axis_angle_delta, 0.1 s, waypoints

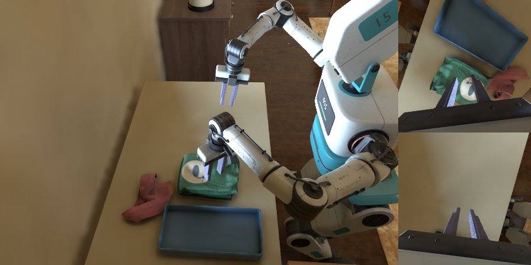R 483 -174 903, 14 0 -99, -99 2 -14, 28. L 527 186 886, 11 -7 -99, 81 59 5, 42. Base. Camera 495 863 1790, 7 -69 -72, -100 -6 -5

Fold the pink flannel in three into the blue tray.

right position: 0.0 0.0 0.0; rotation: 0.02 -0.59 0.81 0.3
left position: 2.7 -0.4 0.2; rotation: -0.15 -0.19 0.97 12.9
base: 0.0 0.0 0.0
